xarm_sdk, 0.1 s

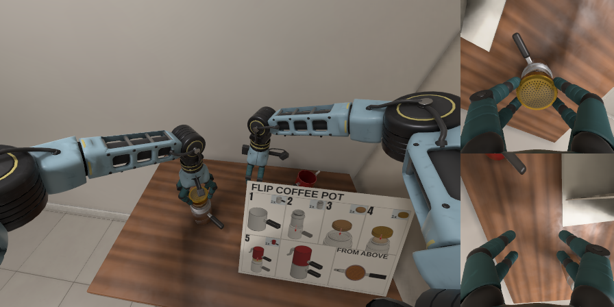R 534 -210 151, 0 0 -100, -88 48 0, 65, tips 19 -40 131, 19 41 131, -19 40 131, -19 -40 131. L 500 -1 148, 0 0 -100, -13 99 0, 47, tips 19 31 130, 19 -32 131, -19 -32 131, -19 31 131. Base. Camera 135 -21 662, 71 -17 -69, -23 -97 0
right.set_servo_cartesian([533.8, -209.6, 151.2, -179.9, 0.0, -118.5])
right.set_gripper_position(492)
right.move_thumb(19.1, -40.4, 131.2)
right.move_index(18.6, 40.5, 130.9)
right.move_middle(-18.6, 40.4, 130.8)
right.move_ring(-18.6, -40.4, 130.7)
left.set_servo_cartesian([499.8, -1.5, 147.8, 180.0, -0.2, -172.5])
left.set_gripper_position(356)
left.move_thumb(19.0, 30.7, 130.1)
left.move_index(18.6, -32.2, 130.9)
left.move_middle(-18.6, -32.0, 131.1)
left.move_ring(-18.6, 31.1, 130.6)
base.move(0.0, 0.0, 0.0)

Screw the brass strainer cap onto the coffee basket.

right.set_servo_cartesian([533.9, -209.5, 151.2, -179.9, -0.1, -118.5])
right.set_gripper_position(490)
right.move_middle(-18.6, 40.8, 130.7)
right.move_ring(-18.6, -40.7, 130.7)
left.set_servo_cartesian([499.5, -0.5, 129.4, 180.0, -0.3, -172.5])
left.set_gripper_position(239)
left.move_thumb(17.7, 11.4, 125.0)
left.move_index(20.6, 4.2, 116.9)
left.move_middle(-16.6, 2.4, 118.2)
left.move_ring(-16.6, -3.9, 117.6)
base.move(0.2, 0.1, 0.0)
